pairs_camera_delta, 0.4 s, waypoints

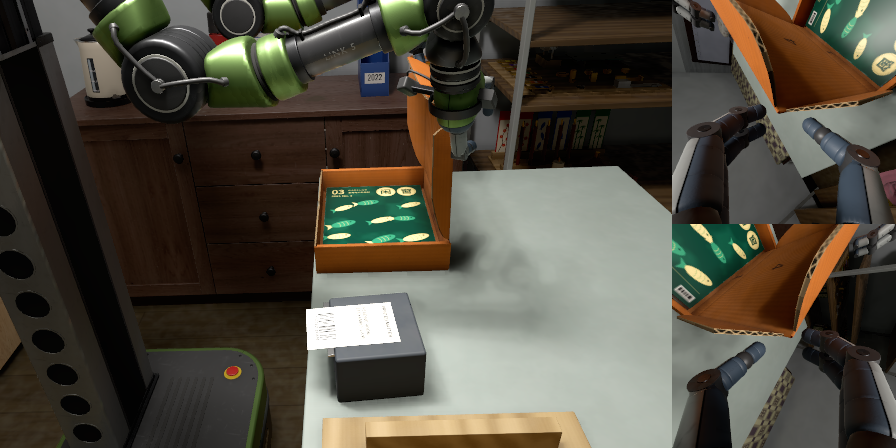R 205 -144 767, 41 16 90, 26 -96 5, 40, tips 0 -29 145, 12 27 147, -12 28 147. L 210 -289 1011, 40 87 -30, -26 42 87, 40, tips 0 30 146, 12 -28 146, -12 -27 146. Base. Camera 526, -4 -86 -51

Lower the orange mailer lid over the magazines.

R: position x=-36 y=+2 z=+1 grip=+1 thumb thumb_x=+0 thumb_y=+0 thumb_z=+0 index index_x=+0 index_y=+0 index_z=+0 middle middle_x=+0 middle_y=+0 middle_z=+0 | L: position x=-36 y=+0 z=+4 grip=-1 thumb thumb_x=+0 thumb_y=+0 thumb_z=+0 index index_x=+0 index_y=+0 index_z=+0 middle middle_x=+0 middle_y=+0 middle_z=+0 | base forward=+0 left=+0 turn_left=+0.0
